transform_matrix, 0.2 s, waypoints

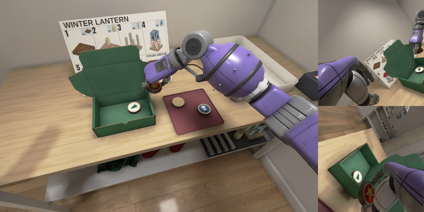R 581 -103 117, 43 1 -90, -4 100 0, 32, tips 15 15 124, 16 80 125, 6 44 63, -10 42 56. L 420 314 249, 45 -21 -87, -78 37 -50, 30, tips 15 -24 124, 21 -70 125, 4 -69 125, -12 -70 122. Base. Head -14 51. Camera 172 -19 508, 61 -15 -78, -24 -97 0
right matrix: -0.900 -0.039 0.435 0.581 -0.037 0.999 0.014 -0.103 -0.435 -0.003 -0.900 0.117; gripper: 0.032; thumb: 0.015 0.015 0.124; index: 0.016 0.080 0.125; middle: 0.006 0.044 0.063; ring: -0.010 0.042 0.056
left matrix: -0.423 -0.784 0.455 0.420 -0.906 0.368 -0.208 0.314 -0.004 -0.500 -0.866 0.249; gripper: 0.030; thumb: 0.015 -0.024 0.124; index: 0.021 -0.070 0.125; middle: 0.004 -0.069 0.125; ring: -0.012 -0.070 0.122
base: 0.000 0.000 0.000
head: -0.243 0.889

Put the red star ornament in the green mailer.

right matrix: -0.891 -0.078 0.447 0.582 -0.069 0.997 0.036 -0.045 -0.449 0.002 -0.894 0.117; gripper: 0.017; thumb: 0.016 0.029 0.122; index: 0.017 0.065 0.123; ring: -0.010 0.041 0.057
left matrix: -0.423 -0.784 0.455 0.420 -0.906 0.368 -0.209 0.314 -0.003 -0.501 -0.866 0.249; thumb: 0.015 -0.025 0.124
head: -0.243 0.886
